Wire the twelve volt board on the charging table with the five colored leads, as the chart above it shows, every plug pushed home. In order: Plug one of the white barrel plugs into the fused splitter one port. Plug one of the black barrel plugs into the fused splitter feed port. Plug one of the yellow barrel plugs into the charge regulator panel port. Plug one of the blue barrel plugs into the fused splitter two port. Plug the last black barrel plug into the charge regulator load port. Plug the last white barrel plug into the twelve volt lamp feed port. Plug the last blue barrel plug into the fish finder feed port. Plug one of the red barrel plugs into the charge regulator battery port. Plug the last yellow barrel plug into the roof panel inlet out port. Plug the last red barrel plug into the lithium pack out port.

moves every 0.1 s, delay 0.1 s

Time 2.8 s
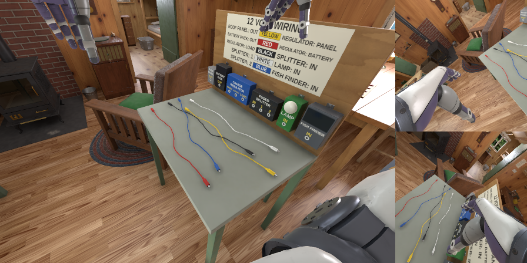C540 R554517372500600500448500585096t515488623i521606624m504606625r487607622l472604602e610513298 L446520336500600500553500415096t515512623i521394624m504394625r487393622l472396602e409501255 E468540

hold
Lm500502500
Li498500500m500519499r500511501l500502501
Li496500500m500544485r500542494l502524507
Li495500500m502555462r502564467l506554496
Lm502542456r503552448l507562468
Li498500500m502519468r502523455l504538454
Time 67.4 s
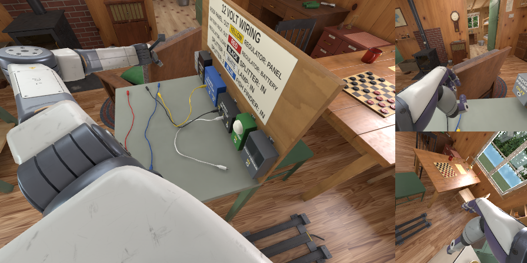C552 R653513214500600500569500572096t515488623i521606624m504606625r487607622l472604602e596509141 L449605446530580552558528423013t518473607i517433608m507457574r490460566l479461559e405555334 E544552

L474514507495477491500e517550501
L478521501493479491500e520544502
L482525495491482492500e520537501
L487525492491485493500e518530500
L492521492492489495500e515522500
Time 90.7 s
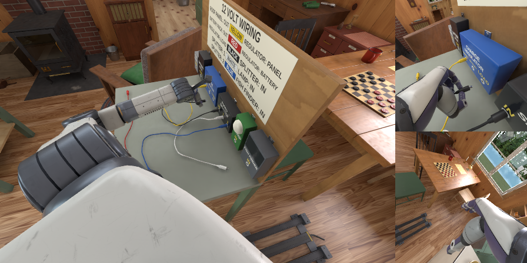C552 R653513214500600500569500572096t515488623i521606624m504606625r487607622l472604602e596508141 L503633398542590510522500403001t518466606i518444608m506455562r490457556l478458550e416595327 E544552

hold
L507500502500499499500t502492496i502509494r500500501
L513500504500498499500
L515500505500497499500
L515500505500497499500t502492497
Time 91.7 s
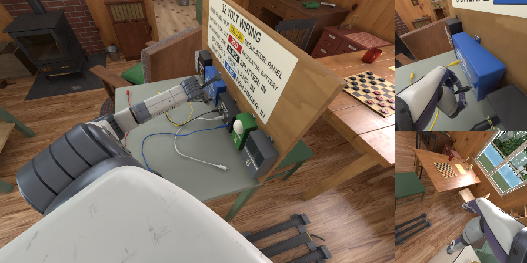C552 R654513214500600500569500572096t515488623i521606624m504606625r487607622l472604602e596508141 L511634401543589512526500404001t518466606i519444608m506455562r490457556l478458550e426601329 E544552

Lt503487494i503513491
Lt503485493i503515490
Lt504483491i504517488
Lt504482490i504518487
hold
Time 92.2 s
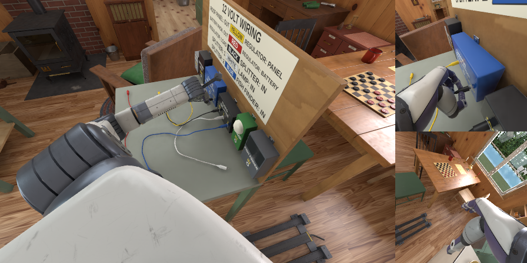C552 R654512214500600500569500572096t515488623i521606624m504606625r487607622l472604602e596508141 L512634401543589512527500404001t517465606i519444607m506455562r490457556l478458550e427601329 E544552

hold
L506499499
L507498498500500500500
L509498499
L511499499
L511499500
L512499500
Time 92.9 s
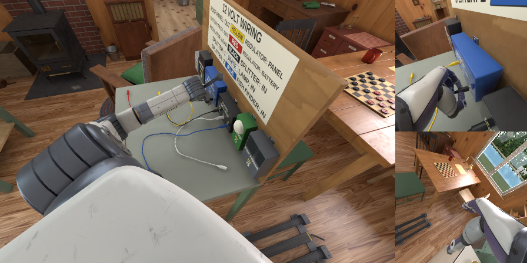C552 R654512214500600500569500572096t515488623i521606624m504606625r487607622l472604602e597508141 L513633401543590512527500404001t516465605i519443608m506455562r490457556l478458550e428602329 E544552

hold
L510498499t503482489
hold
hold
hold
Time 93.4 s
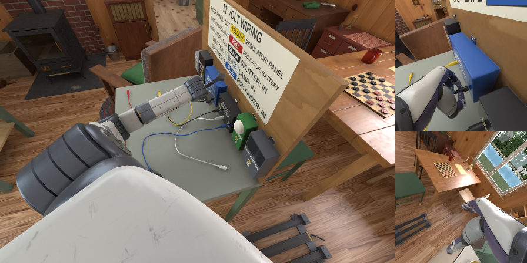C552 R654512214500600500569500572096t515488623i521606624m504606625r487607622l472604602e597508141 L515634401543590512528500404000t516465605i518443608m506455562r490457556l478458550e430603329 E544552

hold
hold
L504499500
L499500500
L498500499
L498500499
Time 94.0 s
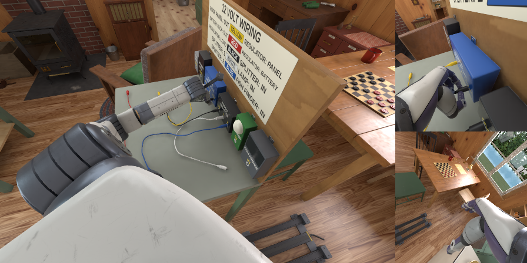C552 R654513214500600500569500572096t515488623i521606624m504606625r487607622l472604602e596508141 L513634401543589512527500404000t516464605i519443608m506455562r490457556l478458550e428602329 E544552

L498500499
hold
hold
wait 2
L500500500t501491495i502510494
L501500500t499500500i500501500
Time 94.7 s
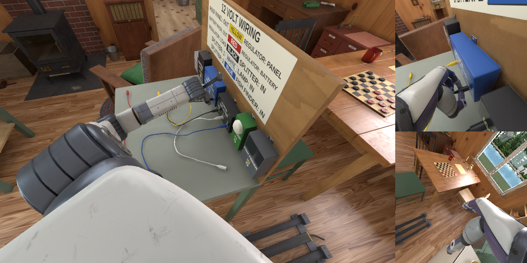C552 R653513214500600500569500572096t515488623i521606624m504606625r487607622l472604602e596508141 L513634401543589512527500404000t517464605i519443608m506455562r490457556l478458550e427602329 E544552

Lt500502500i500498500
Lt500505501i499496500
L501501501t501509500i499491499m500501503r500501502l500501501
Lt501509501i499491499m500502507r500500504l500501503
Lt500504500i499494499m500502507r500501504l501502506
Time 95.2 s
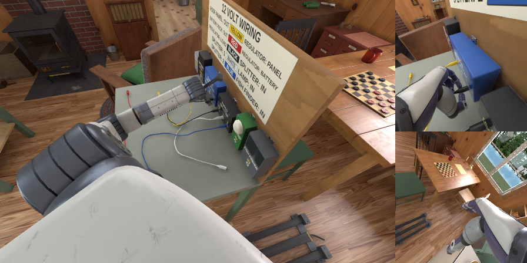C552 R653513214500600500569500572096t515488623i521606624m504606625r487607622l472604602e596508141 L513634401543589512527500404005t517468606i518440608m506455562r490457556l478458550e428602329 E544552

Lt500499500i499499500m500501507r500503504l500501504
L499499499t500499500i500499500m500499505r500503504l500501502
L495493498m500499504r500502504l500500502
L491485497t500501500r500500502e488488502
L486478496r500500502
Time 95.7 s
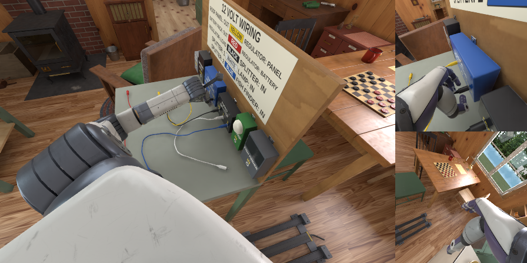C552 R653513214500600500569500572096t515488623i521606624m504606625r487607622l472604602e596508141 L513633401543589512527500404013t517473606i517432607m506457572r490460562l478460556e427602329 E544552

L483475496l501500502
L485484496r500500502
L489494497r500499501
L494500498l500500501
Ll500501501
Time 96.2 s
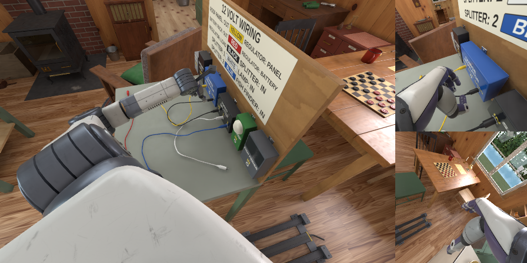C552 R653513214500600500569500572096t515488623i521606624m504606625r487607622l472604602e596509141 L506625399543589512527500404015t517474606i517432607m506456574r490460566l479460559e419595329 E544552

hold
hold
B497502500
B488507500
B476514500
B464521500
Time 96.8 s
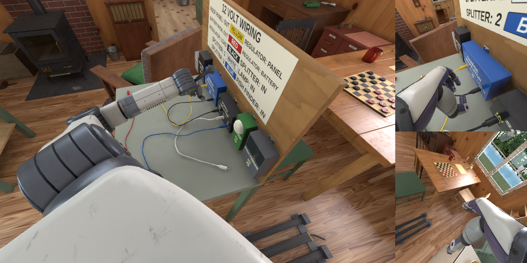C552 R653514214500600500569501572096t515488623i521606624m504606625r487607622l472604602e595509141 L504625398543590512527500404015t517474606i517432607m506456574r490460566l479461560e417595328 E544552

B454526500
B448530500
B448531500
B450529500
B454526501
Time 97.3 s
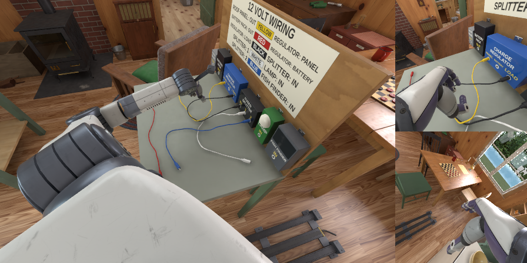C552 R653513214500600500569500572096t515488623i521606624m504606625r487607622l472604602e597509141 L505624399543589512527500404015t517474606i517432607m506456574r490460566l479461560e419595329 E544552

B463521501
B475515500
B488507500
hold
hold
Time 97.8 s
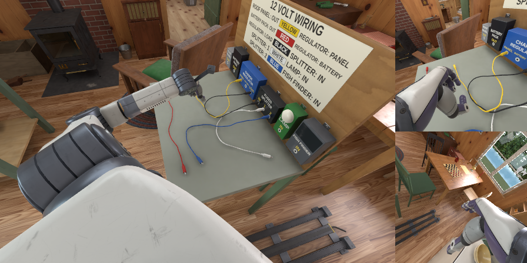C552 R654512214501600500569500572096t515488623i521606624m504606625r487607622l472604602e598509141 L506624399544589512527500404015t517474606i517432607m506456574r490460566l479461560e420595329 E544552

hold
hold
hold
hold
hold
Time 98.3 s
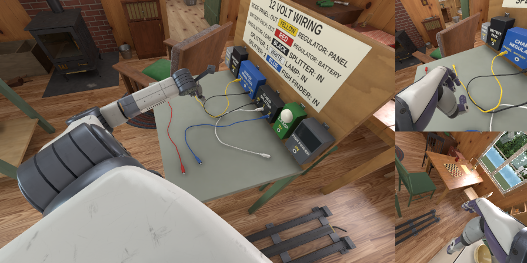C552 R654513214500600500569500572096t515488623i521606624m504606625r487607622l472604602e596509141 L505624398543589512527500404015t517474606i517432607m506456574r490460566l479461560e418595329 E544552

hold
hold
hold
E496499
E477498
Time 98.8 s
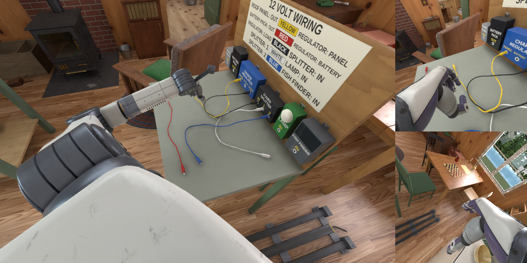C552 R653513214500600500569500572096t515488623i521606624m504606625r487607622l472604602e596509141 L505625398543589512527500404015t517474606i517432607m506456574r490460566l479461560e418595329 E544552

E450496
E429494
E427494
E447495
hold
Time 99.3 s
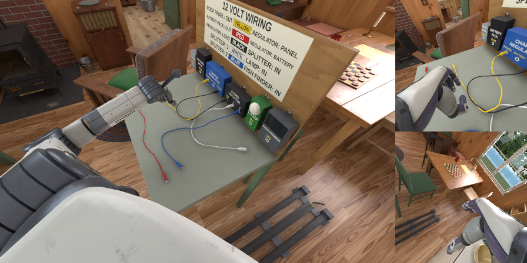C551 R654513245500600500553500585096t515488623i521606624m504606625r487607622l472604602e612509162 L471625396540589520545500411015t517474606i517432607m506456574r490460566l479461560e400595310 E532551

hold
hold
hold
hold
hold
L510503495500502500500
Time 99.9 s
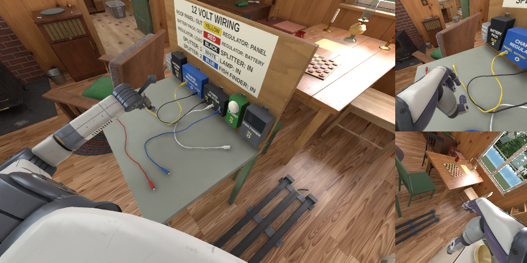C550 R650514266500600500541500591096t515488623i521606624m504606625r487607622l472604602e620509178 L448625390537589526557500418015t517474606i517432607m506456574r490460566l479461560e390595295 E524550

L522505489500504500500
L534506482501506499500
L541505478501508499500
L545504476500510499500
L546503476500510499500e514512504
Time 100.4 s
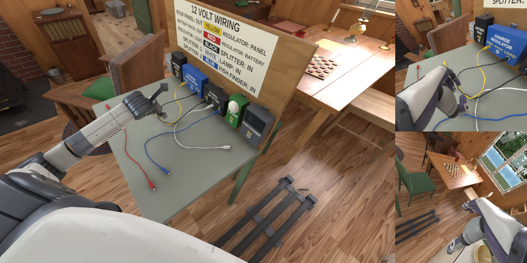C550 R650514266500600500541500591096t515488623i521606624m504606625r487607622l472604602e620509178 L463628382540589522549500413015t517474606i517432607m506456574r490460566l479461560e393600295 E524550

L546503476501510499500
L546503475500510499500
L547503475500511498500
L547503475500511498500
L546503475500510499500e523514505
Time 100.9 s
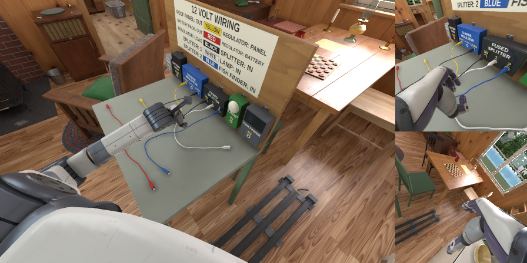C550 R650514266500600500541500591096t515488623i521606624m504606625r487607622l472604602e620509178 L488629369545588515532500405015t517474606i517432607m506456574r490460566l479461560e403608297 E524550

L546502475500510499500e525513506
L546502476501510498500e526513504
L546504476500510498500e527513503
L542508478500510499500
L537513482500511499500
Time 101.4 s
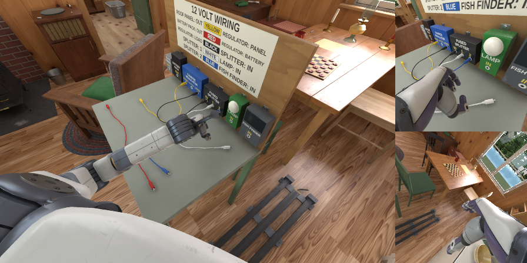C550 R650514266500600500541500591096t515488623i521606624m504606625r487607622l472604602e620509178 L513631355549587507514500401015t517474606i517432607m506456574r490460566l479461560e417616299 E524550

L526521489500510499500
L517526494500508498500
L509526497500507498500
L505523499500506499500
L502514501
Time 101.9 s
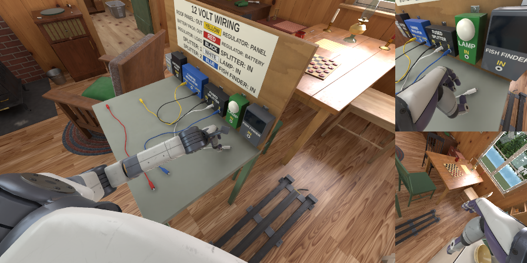C550 R650514266500600500541500591096t515488623i521606624m504606625r487607622l472604602e620509178 L524642351551586499498500400015t517474606i517432607m506456574r490460566l479461560e422620297 E524550

L501505500
hold
L500500500
hold
hold
L508506503500499500500
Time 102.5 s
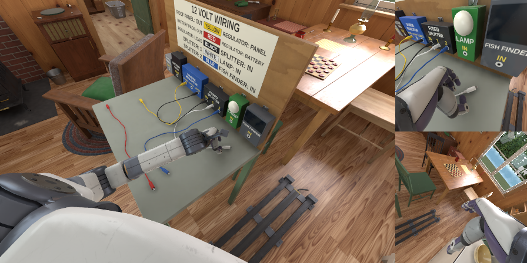C550 R650514266500600500541500591096t515488623i521606624m504606625r487607622l472604602e620509178 L524645351551586498496500400015t517474606i517432607m506456574r490460566l479461560e422620296 E524550

L515513505500497500500
L517517505500496500500e518507499
L513517504
L508516503
L504514500
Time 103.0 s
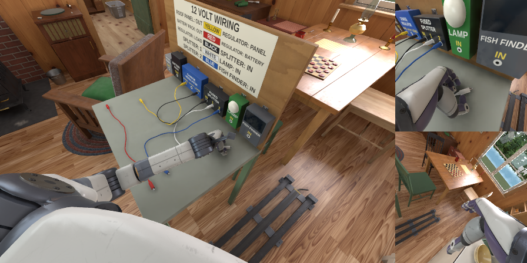C550 R650514266500600500541500591096t515488623i521606624m504606625r487607622l472604602e620509178 L530652353551586500500500400015t517474606i517432607m506456574r490460566l479461560e428622296 E524550

L501509499500499500500
hold
hold
Lt500496501i500504501
hold
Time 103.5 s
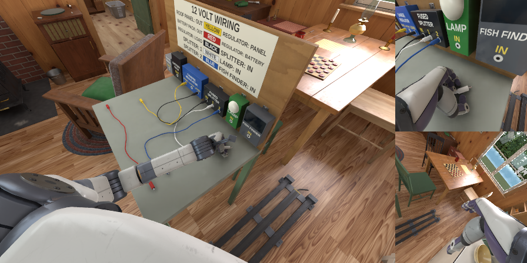C550 R650514266500600500541500591096t515488623i521606624m504606625r487607622l472604602e620510178 L531655353552586501501500400014t517474606i518432607m506456574r490460566l479461560e430623295 E524550

Li500504501
Lt500498500i501505500
Lt500498500i501505500
Li500505500
Lt499497500i500505500
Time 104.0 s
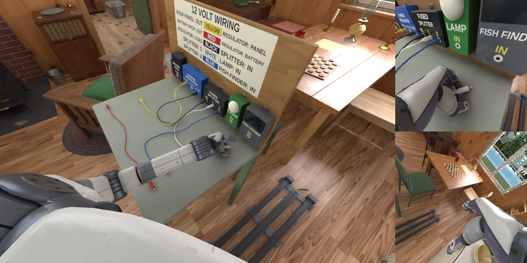C550 R650514266500600500541500591096t515488623i521606624m504606625r487607622l472604602e620510178 L531654353552586501501500400006t518469606i519439608m506456574r490460566l479461560e430623295 E524550

Lt499497500i500505500
Lt499497500i500505500
Lt500501500i500501500
Lt500493497i501507496m500500499r500500499l500499499
Lt501486493i503513492m500500497r500500497l501500497
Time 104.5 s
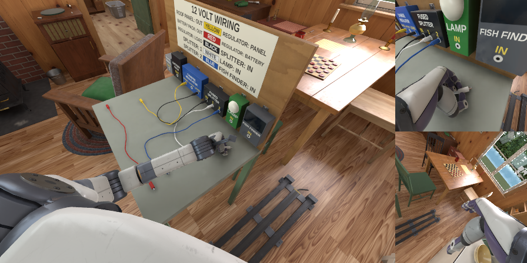C550 R650514266500600500541500591096t515488623i521606624m504606625r487607622l472604602e620510178 L531654353552586501501500400003t518467606i518443608m506457574r490460566l479461560e430623295 E524550

Lt502481490i504517489
Lm500500497r500500497l501499497
Lm500500497r500500497l501500497
Lm500500497
Lm500500497r500500497l500500498
